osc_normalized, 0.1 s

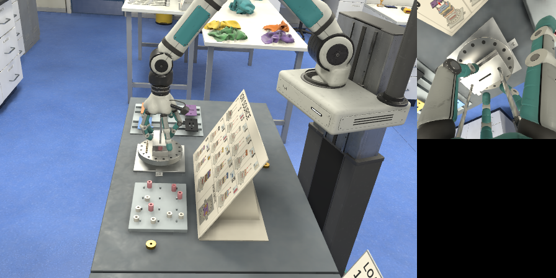R 568 -140 103, 0 0 -100, 95 -31 0, 58, tips 0 -37 146, 110 -36 131, 22 30 146, -22 30 147, -111 -36 131. Base. Camera 911 1027 793, -35 -79 -50, -93 37 8

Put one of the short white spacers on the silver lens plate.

[0.000, 0.000, 0.000, 0.000, 0.000, 0.000, 0.28, 0.000, 0.010, 0.002, 0.003, -0.001, -0.007, 0.000, 0.000, 0.000, 0.000, 0.000, 0.000, 0.000, 0.000, 0.000, 0.000, 0.000, 0.000]
